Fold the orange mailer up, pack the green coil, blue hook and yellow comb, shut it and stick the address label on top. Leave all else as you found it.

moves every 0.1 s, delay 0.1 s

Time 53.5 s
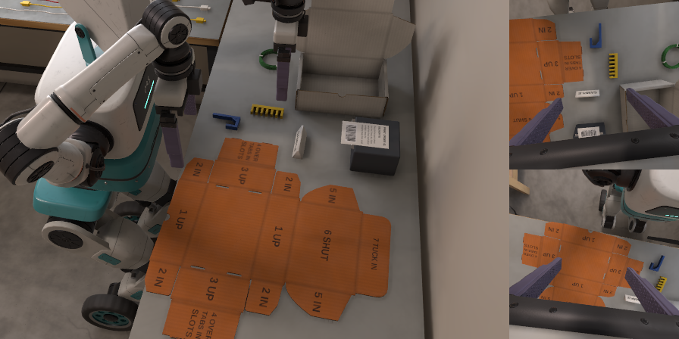C552 R470695427500600499509501600128e415656386 L522710488500600500510500600128e471660541

hold
R500498500 L500498500
R500493500e500493500 L500493500e500493500
R500487500e500486499 L500487500e500486500
R500481500e500481500 L500481500e500481500
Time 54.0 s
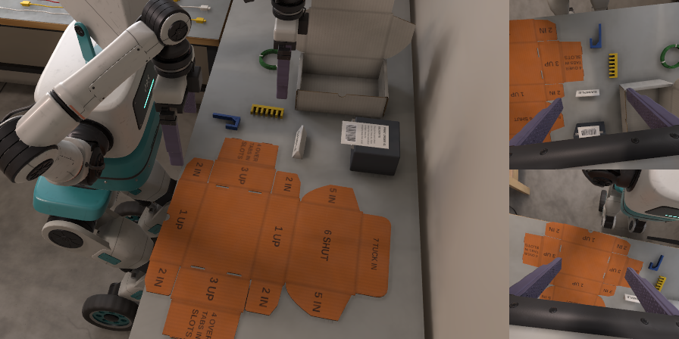C552 R470692427500600499509501600128e415655386 L522707488500600500510500600128e471659541

R500477500e500479501 L500477500e500480499
R500475500e500478502 L500475500e500480498
R500478500e500479501 L500478500e500480499
R500479500e500480500 L500479500e500480500
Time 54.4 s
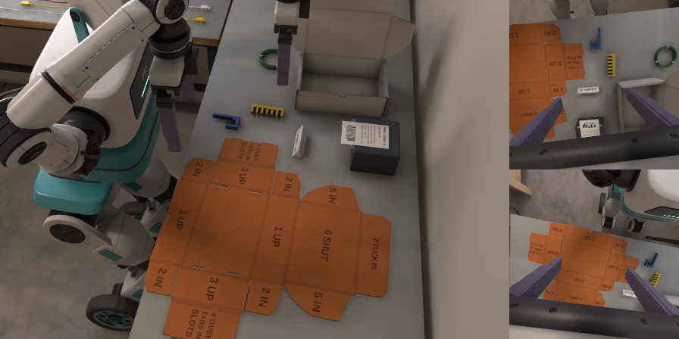C552 R470681427500600499510501600128e415644387 L522696488500600500510500600128e471648540

R500481500e500480499 L500481500e500480500
R500482500e500480499 L500481500e500480501
R500480500e500480500 L500480500e500480500
R500479500e500480500 L500480500e500480500
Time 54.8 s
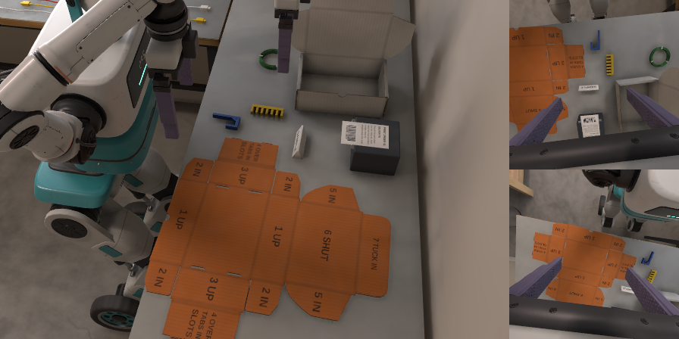C552 R470672427500600499510501600128e415635387 L522687488500600500510500600128e471639540

R500481500e500480500 L500481500e500480500
R500480500e500480500 L500480500e500480500
R500480500e500480500 L500480500e500480500
R500481500e500480500 L500480500e500480500
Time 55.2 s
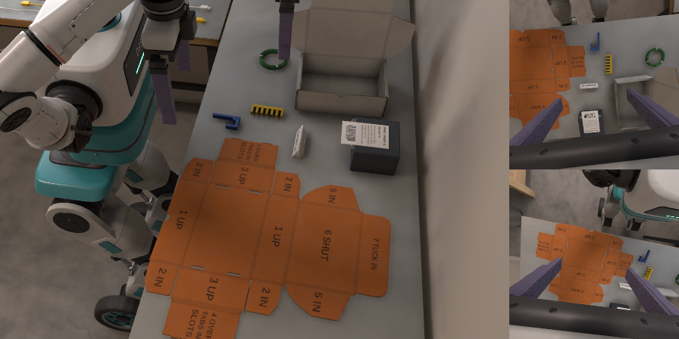C552 R470664427500600499510501600128e415628387 L522679488500600500510500600128e471632540

R500484500e500481499 L500484500e500480501
R500489500e499484497 L500489500e500482503
hold
hold
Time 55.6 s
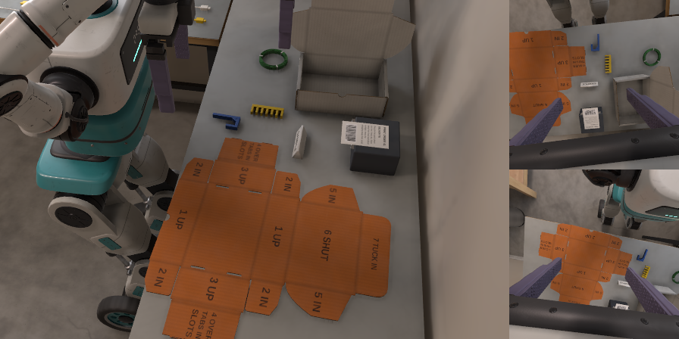C552 R470658427500600499509501600128e415619386 L522673488500600500510500600128e471623541

hold
hold
hold
hold
R500499501501501500500
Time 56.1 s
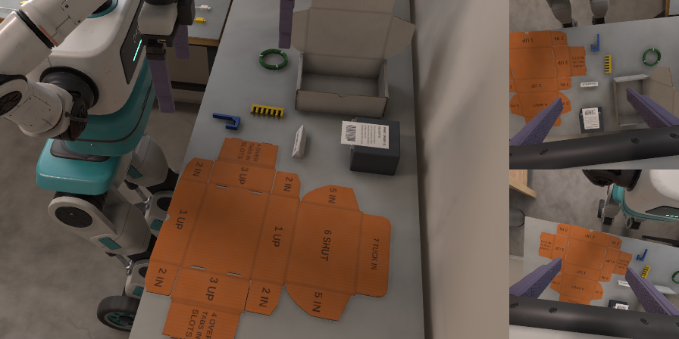C552 R470658427500600499509501600128e415620386 L522673488500600500510500600128e471623541

R500500502502502500500
R500501504504504499500
R500501506507506499500e492502496
R501501509510508499500e489502496
